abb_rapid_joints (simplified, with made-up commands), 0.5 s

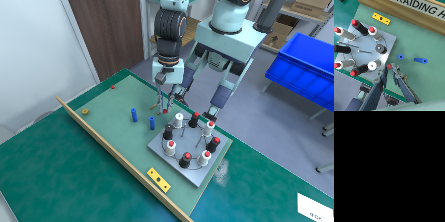R joints 20 35 21 123 -16 16 -27, 470 22 133, 16 12 -98, 62 -78 0, 15. Torso joints 308. Base. Camera 760 233 589, -49 -34 -80, -63 77 6
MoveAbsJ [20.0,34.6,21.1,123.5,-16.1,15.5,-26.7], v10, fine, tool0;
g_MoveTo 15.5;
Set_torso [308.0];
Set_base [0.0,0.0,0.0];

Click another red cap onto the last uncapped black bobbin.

MoveAbsJ [3.3,30.7,11.1,119.2,-9.2,19.7,-4.8], v150, fine, tool0;
g_MoveTo 0.0;
Set_base [-0.1,-0.1,0.0];
